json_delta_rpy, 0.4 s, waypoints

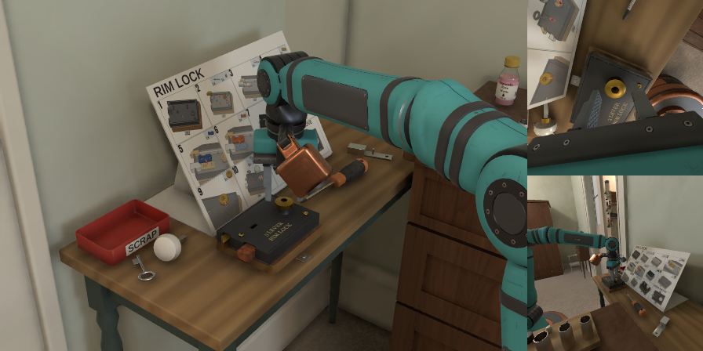R 743 44 87, 0 0 -100, -41 -91 0, 46. Base. Camera -200 497 725, 79 -35 -50, -40 -92 1

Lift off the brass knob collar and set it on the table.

{"arm": {"position": {"x": 0.5, "y": -0.6, "z": -13.0}, "rotation": {"roll": 0.0, "pitch": -0.1, "yaw": 0.0}}, "base": {"forward": 0.0, "left": -0.2, "turn_left": 0.0}}
